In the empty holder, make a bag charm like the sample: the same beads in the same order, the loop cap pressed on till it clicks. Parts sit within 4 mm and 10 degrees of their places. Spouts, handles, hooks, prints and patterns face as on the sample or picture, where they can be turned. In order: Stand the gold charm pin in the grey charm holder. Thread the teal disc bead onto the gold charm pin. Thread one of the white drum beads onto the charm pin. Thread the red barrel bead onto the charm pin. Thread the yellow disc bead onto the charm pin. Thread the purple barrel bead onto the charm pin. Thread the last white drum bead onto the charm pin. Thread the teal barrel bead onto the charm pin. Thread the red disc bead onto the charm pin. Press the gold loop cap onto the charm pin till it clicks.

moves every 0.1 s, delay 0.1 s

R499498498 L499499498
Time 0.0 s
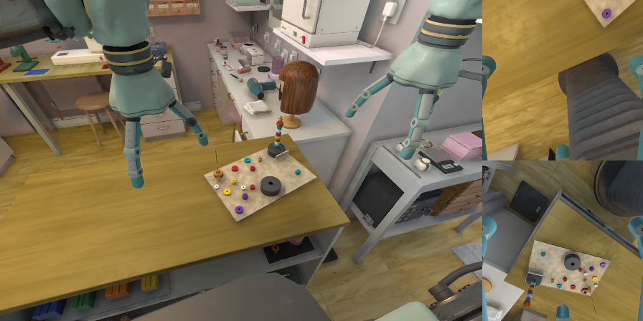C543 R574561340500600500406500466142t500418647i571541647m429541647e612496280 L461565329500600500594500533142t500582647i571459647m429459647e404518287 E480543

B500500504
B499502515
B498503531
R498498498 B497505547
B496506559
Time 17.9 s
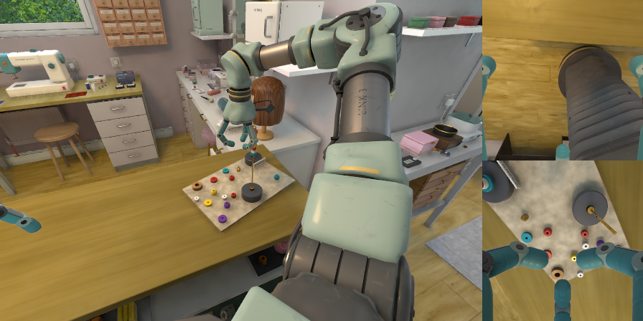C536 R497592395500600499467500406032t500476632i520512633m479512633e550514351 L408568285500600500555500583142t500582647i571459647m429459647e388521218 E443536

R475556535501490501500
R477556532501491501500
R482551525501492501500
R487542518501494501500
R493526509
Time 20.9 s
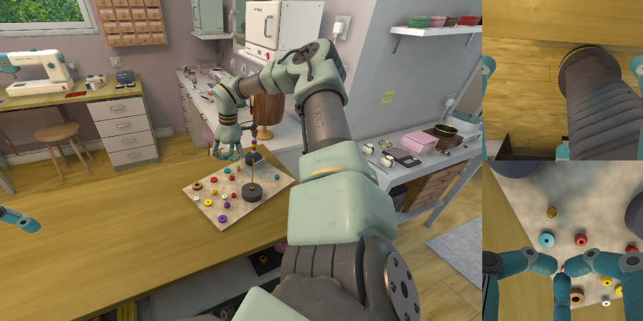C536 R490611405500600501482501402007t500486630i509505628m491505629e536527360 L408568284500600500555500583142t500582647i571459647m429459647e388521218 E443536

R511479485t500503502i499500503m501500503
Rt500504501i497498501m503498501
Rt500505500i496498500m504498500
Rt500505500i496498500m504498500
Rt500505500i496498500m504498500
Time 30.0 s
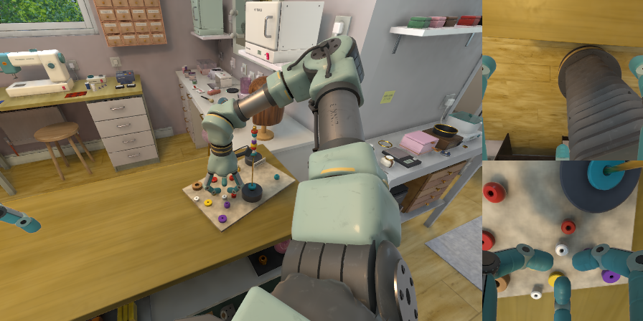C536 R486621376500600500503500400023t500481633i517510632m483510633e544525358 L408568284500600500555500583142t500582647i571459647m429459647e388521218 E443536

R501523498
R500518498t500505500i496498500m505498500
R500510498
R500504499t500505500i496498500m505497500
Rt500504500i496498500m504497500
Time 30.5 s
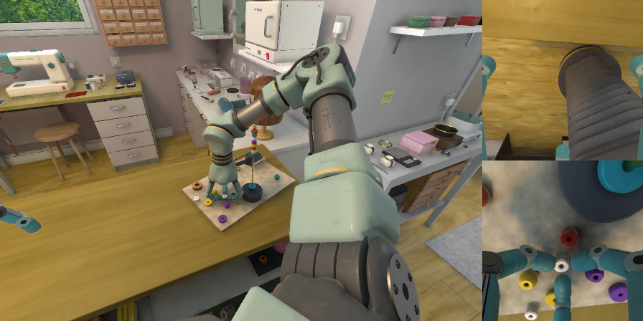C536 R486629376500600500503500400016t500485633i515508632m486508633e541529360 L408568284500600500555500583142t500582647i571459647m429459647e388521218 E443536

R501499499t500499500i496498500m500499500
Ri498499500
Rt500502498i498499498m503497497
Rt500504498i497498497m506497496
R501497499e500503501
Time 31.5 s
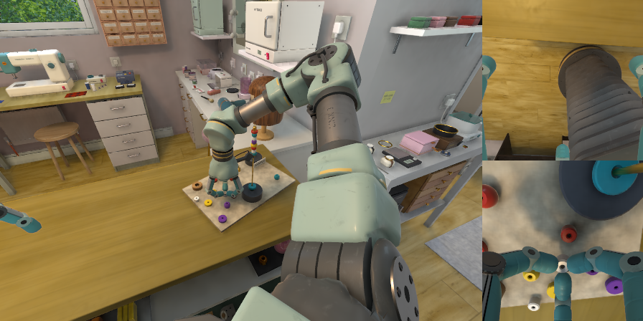C536 R487624376500600500503500400011t500486633i512507632m488507632e544527358 L408568284500600500555500583142t500582647i571459647m429459647e388521218 E443536

R525435502i495497497m505496497
R530437503t500505497m506496497
R534439505i494496496m507496496
R537444505
R537452505
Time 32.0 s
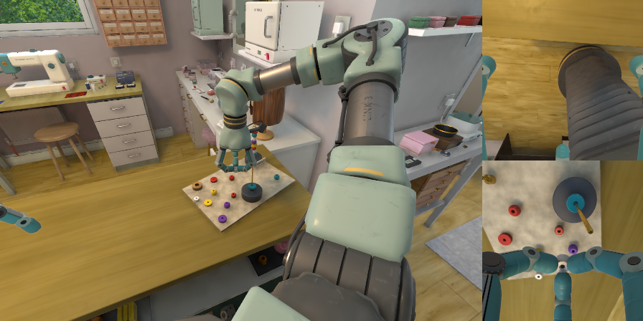C536 R496599378499600500503500400011t500486633i512507632m489507633e558517350 L408568284500600500555500583142t500582647i571459647m429459647e388521218 E443536

R531470504t500506496
R523488502
R513500501t500505497i495497496m505496496
R506502500t500504497i496497497m504497497
hold
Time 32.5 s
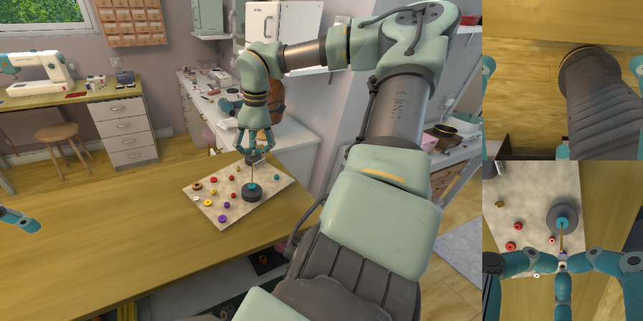C536 R508588380500600500503500400011t500486633i512507632m489507633e566512343 L408568285500600500555500583142t500582647i571459647m429459647e388521218 E443536

hold
hold
R500502499
R500505499
R500508500
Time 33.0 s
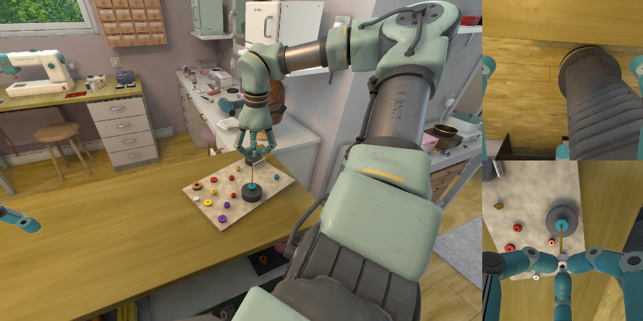C536 R508589380500600500503500400011t500486633i512507632m489507633e566512343 L408568284500600500555500583142t500582647i571459647m429459647e388521218 E443536

R500510499
R500518499
R500527498
R501541498
R501549499e500533516
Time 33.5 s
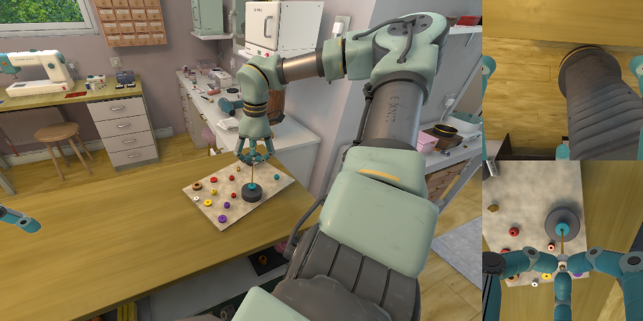C536 R508596380500600500503500400011t500486633i512507632m489507633e566516345 L408568284500600500555500583142t500582647i571459647m429459647e388521218 E443536

R501548498
R500540498t500503498i497498498m503497498
R500524498t500501499i499499499m501499499
R501512499t500499500i501500500m499500500
R501503499t500498500i502501500m498501500
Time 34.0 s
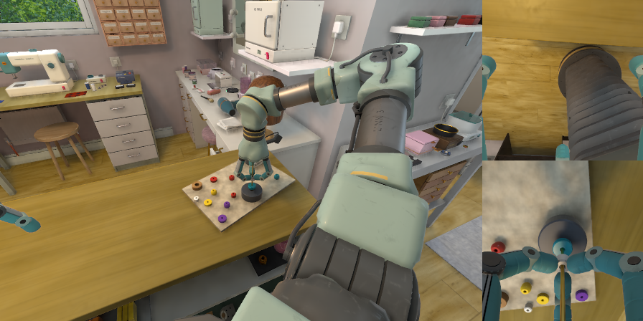C536 R508613380500600500503500400011t500486633i512507632m489507633e566527350 L408568284500600500555500583142t500582647i571459647m429459647e388521218 E443536

Rt500496500i503502500m497502500
Rt500495500i504503500m495503500
hold
hold
hold
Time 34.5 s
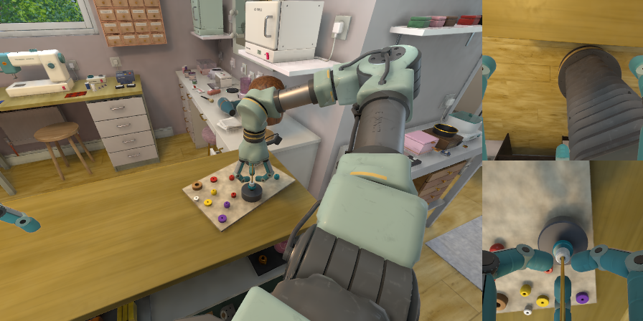C536 R508613381500600500503500400022t500480633i516509632m483510633e566527350 L408568284500600500555500583142t500582647i571459647m429459647e388521218 E443536

R501486498t500498500i503502501m498501500
R501471498m498501500
R501452498t500498500
R500440498
R498434500
R495436503
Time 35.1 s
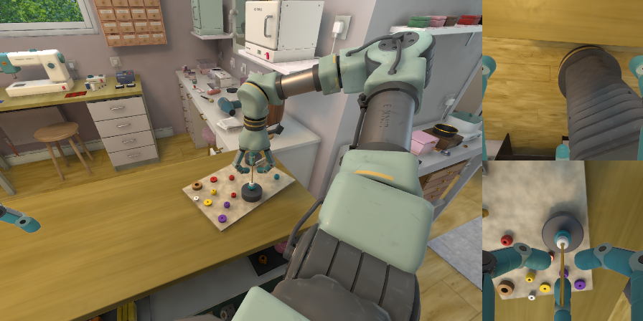C536 R508602380500600500503500400027t500478632i519511633m481511633e567520347 L408568284500600500555500583142t500582647i571459647m429459647e388521218 E443536

R490455510
R484480518
R478511525
R475534528
R475550528
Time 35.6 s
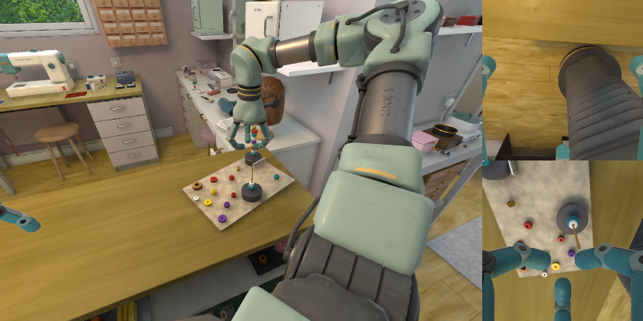C536 R503586386500600500503500400028t500478632i519511633m481511633e560512346 L408568285500600500555500583142t500582647i571459647m429459647e388521218 E443536

R477557526
R479561523
R481561520
R485553515
R490542511
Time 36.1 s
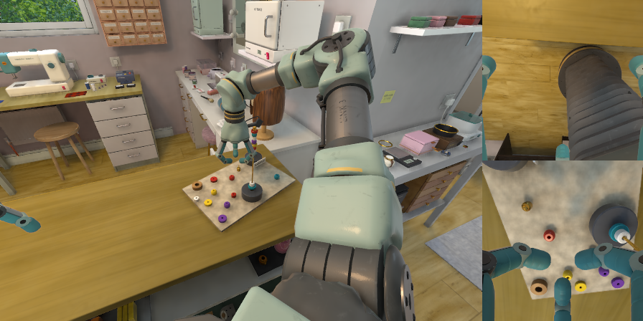C536 R494609397501600499503499400028t500478632i519511633m481511633e546523357 L408568284500600500555500583142t500582647i571459647m429459647e388521218 E443536

R495525505
hold
R500502499
hold
hold
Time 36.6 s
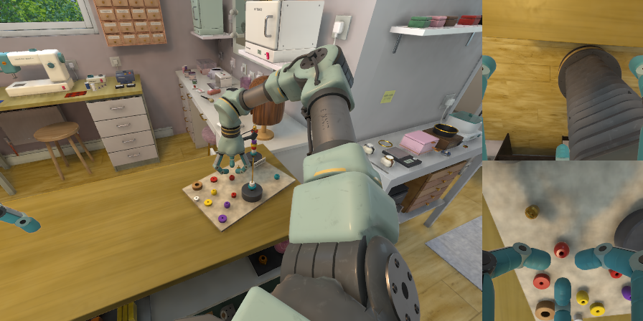C536 R491621400500600500503500400028t500478632i519511633m481511633e541529360 L408568284500600500555500583142t500582647i571459647m429459647e388521218 E443536

hold
R500508499
R500518498
R500524498
R501522498t500505500i496498500m504498500
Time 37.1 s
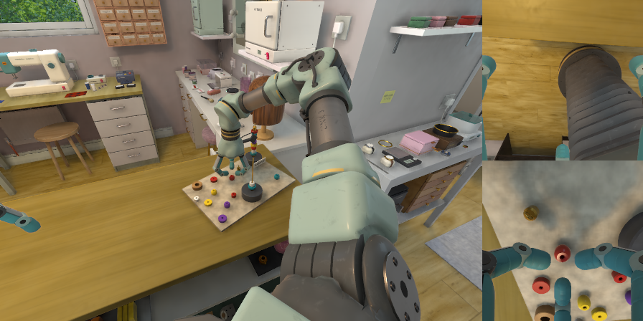C536 R491624400500600500503500400028t500478632i519511633m481511633e540530361 L408568284500600500555500583142t500582647i571459647m429459647e388521218 E443536

R501515498t500506500i495497500m504497500
Rm504497500
Rt500504500i495497500m505497500
Rt500498500i495497500m502499500
Rt500499500i499499499m501500499
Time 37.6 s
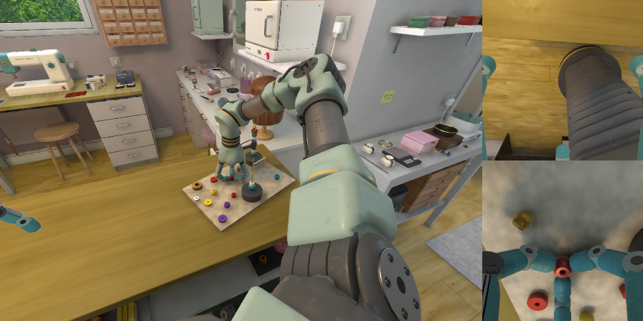C536 R491630400500600500503500400016t500484633i514508633m486508633e538533362 L408568284500600500555500583142t500582647i571459647m429459647e388521218 E443536

Rt500502498i497498497m504498497
Rt500504498i496498496m505497496
R500499499m504498497
Rm505497497
hold
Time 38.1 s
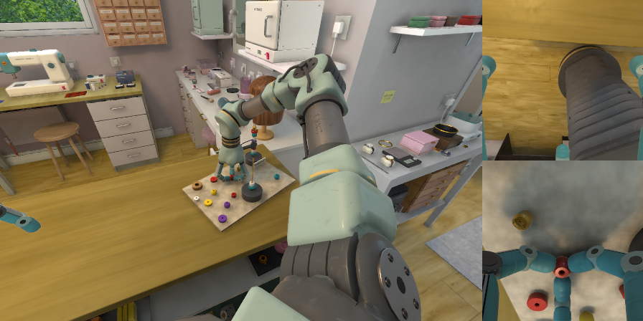C536 R491630400500600500503500400015t500484632i513507632m486508632e538533362 L408568284500600500555500583142t500582647i571459647m429459647e388521218 E443536

R501492498
R501481498m504497498
R502464496e509486495
R504448493e515479491
R508437489
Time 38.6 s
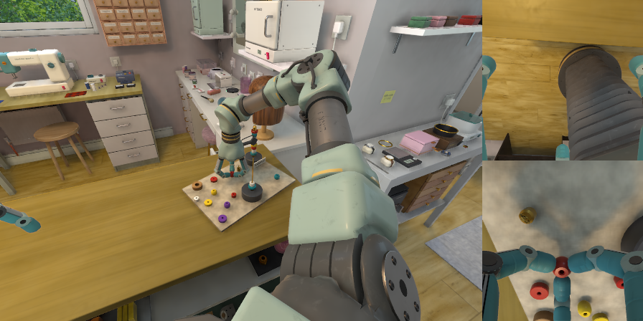C536 R491624399500600500503500400015t500484632i513507632m486507632e540531361 L408568284500600500555500583142t500582647i571459647m429459647e388521217 E443536

R513434484t500503498m505497497
R518435479t500504498i495497497
R523439473m506496496
R528445468t500505497i494497496
R533452463
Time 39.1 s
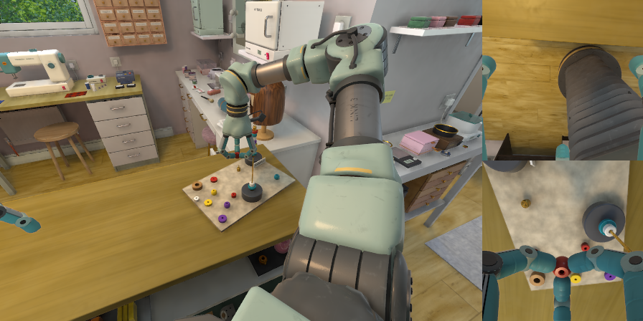C536 R497598393499600501503501400015t500484632i513507632m486507632e551520354 L408568284500600500555500583142t500582647i571459647m429459647e388521218 E443536

R532465463
R528481468
R519494478
R510500488
R504501495
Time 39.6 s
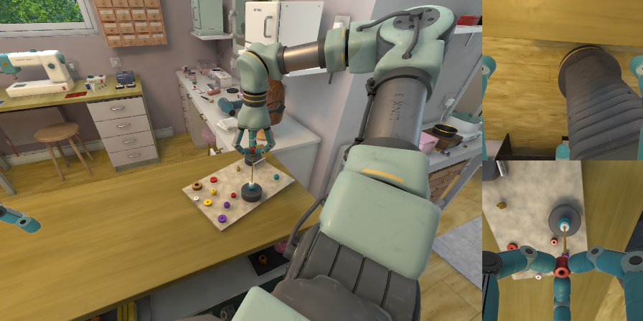C536 R508588381500600500503500400015t500484632i513507632m486507632e566514344 L408568285500600500555500583142t500582647i571459647m429459647e388521218 E443536

hold
hold
hold
R501502498
R500506498
